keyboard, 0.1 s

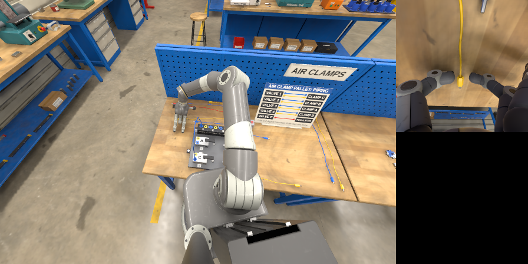R -141 885 660, -20 98 -5, -2 -5 -100, 27, tips 0 -26 158, 30 125 157, 0 24 160, -30 125 157. Base. Camera 895, 0 85 52, 100 0 0

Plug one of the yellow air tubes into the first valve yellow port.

> f2 x1
